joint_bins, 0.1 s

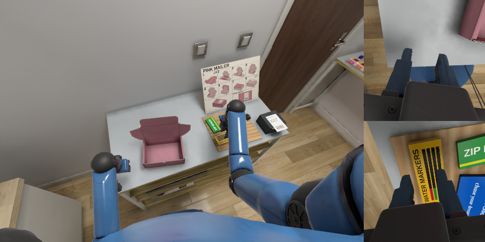R joints 12 15 86 0 -102 -115, 516 -307 106, 0 -1 -100, 98 22 0, 35. L joints 3 -15 124 1 -97 -2, 379 231 126, 21 -1 -98, 0 -100 2, 35. Torso joints 823. Base. Head -8 56. Camera 95 0 887, 56 -9 -82, -14 -99 1

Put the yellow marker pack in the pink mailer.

125 125 136 127 125 131 94 135 126 130 131 129 122 94 128 133 119 127 128 128
